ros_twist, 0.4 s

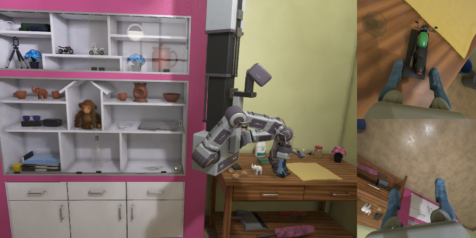R 368 -15 315, 0 0 -100, 0 -100 0, 72. L 219 623 31, 19 66 -73, 97 -26 1, 54. Base. Camera 644 -1232 790, -59 78 -21, 79 61 3

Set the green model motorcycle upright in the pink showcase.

right_twist: {linear: {x: 0.000, y: 0.000, z: 0.000}, angular: {x: 0.00, y: 0.00, z: 0.00}}
right_gripper: {position: 0.072}
left_twist: {linear: {x: 0.013, y: 0.065, z: 0.001}, angular: {x: -0.21, y: 0.08, z: 0.09}}
left_gripper: {position: 0.054}
cmd_vel: {linear: {x: 0.000, y: 0.000}, angular: {z: 0.000}}
